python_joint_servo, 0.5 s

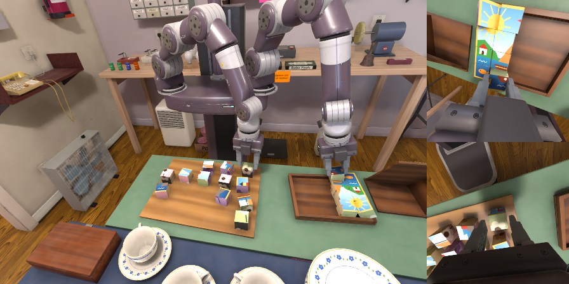R joints -54 48 12 93 0 28 62, 311 160 821, 0 0 -100, 13 99 0, 49. L joints 37 24 37 101 -44 15 9, 328 444 837, -2 22 -98, 6 -97 -22, 38. Torso joints 688. Base. Camera 894 202 1357, -78 -22 -59, -20 98 -9
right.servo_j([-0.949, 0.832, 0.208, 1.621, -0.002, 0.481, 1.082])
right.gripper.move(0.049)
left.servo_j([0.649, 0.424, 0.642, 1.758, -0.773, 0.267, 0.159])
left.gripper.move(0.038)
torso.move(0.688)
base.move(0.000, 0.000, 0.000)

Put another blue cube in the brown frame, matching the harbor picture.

right.servo_j([-0.950, 0.854, 0.214, 1.607, -0.002, 0.466, 1.083])
right.gripper.move(0.009)
left.servo_j([0.655, 0.457, 0.710, 1.679, -0.842, 0.247, 0.223])
left.gripper.move(0.000)
